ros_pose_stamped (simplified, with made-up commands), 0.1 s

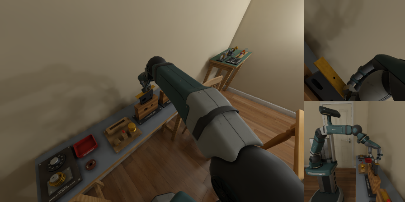R 294 636 231, 35 9 -93, -6 100 8, 8, tips 15 35 124, 21 58 125, 4 58 125. Base. Head 50 43. Camera -6 237 586, 47 56 -68, 77 -64 0
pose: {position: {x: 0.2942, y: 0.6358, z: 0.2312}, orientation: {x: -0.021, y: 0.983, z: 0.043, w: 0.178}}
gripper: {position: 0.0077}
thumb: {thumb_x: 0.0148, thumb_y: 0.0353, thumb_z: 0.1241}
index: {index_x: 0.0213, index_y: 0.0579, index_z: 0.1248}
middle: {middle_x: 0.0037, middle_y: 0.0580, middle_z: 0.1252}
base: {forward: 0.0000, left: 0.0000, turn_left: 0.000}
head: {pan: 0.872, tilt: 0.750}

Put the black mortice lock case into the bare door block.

pose: {position: {x: 0.2939, y: 0.6317, z: 0.2311}, orientation: {x: -0.021, y: 0.983, z: 0.042, w: 0.177}}
gripper: {position: 0.0000}
thumb: {thumb_x: 0.0146, thumb_y: 0.0534, thumb_z: 0.1171}
index: {index_x: 0.0201, index_y: 0.0473, index_z: 0.1211}
middle: {middle_x: 0.0041, middle_y: 0.0514, middle_z: 0.1224}
base: {forward: -0.0001, left: 0.0000, turn_left: 0.000}
head: {pan: 0.869, tilt: 0.750}
